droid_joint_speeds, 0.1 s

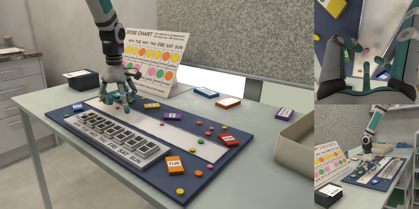R joints -25 61 88 0 31 -121, 576 242 40, -1 0 -100, -83 56 1, 41, tips 0 -29 132, 111 -36 131, 17 23 132, -17 23 133, -110 -36 131. Torso joints 896. Base. Camera 151 -470 383, 61 69 -40, 75 -66 -1

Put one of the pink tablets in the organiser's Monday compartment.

[0.00, 0.00, 0.00, 0.00, 0.00, 0.00, 0.74, 0.000, 0.000, 0.000, 0.000, 0.000, 0.000, 0.000, 0.000, 0.000, 0.000, 0.000, 0.000, 0.000, 0.000, 0.000, 0.000, 0.000, 0.000, 0.00]
